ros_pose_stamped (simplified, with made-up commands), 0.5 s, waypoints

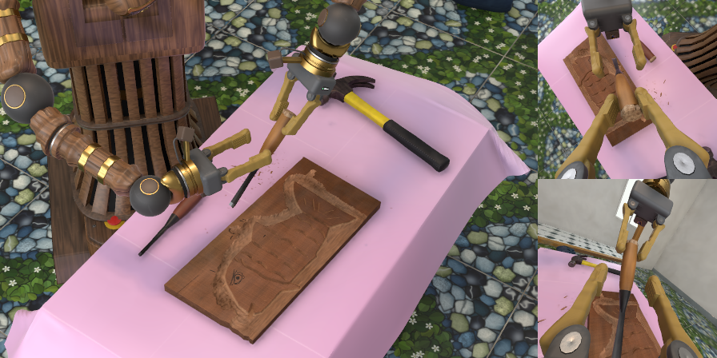R 448 200 192, -34 94 5, 93 32 17, 60. L 421 264 226, 17 -46 -87, -94 -34 0, 26. Camera 1546 -22 1386, -64 15 -75, 20 98 2
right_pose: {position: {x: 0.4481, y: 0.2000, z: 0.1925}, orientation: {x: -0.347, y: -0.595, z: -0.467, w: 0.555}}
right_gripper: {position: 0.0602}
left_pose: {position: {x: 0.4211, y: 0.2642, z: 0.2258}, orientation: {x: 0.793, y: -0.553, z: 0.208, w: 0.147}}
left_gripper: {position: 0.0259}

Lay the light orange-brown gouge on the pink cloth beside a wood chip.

right_pose: {position: {x: 0.4401, y: 0.2269, z: 0.1925}, orientation: {x: -0.311, y: -0.591, z: -0.508, w: 0.544}}
left_pose: {position: {x: 0.4211, y: 0.2644, z: 0.2262}, orientation: {x: 0.793, y: -0.553, z: 0.209, w: 0.147}}
left_gripper: {position: 0.0002}
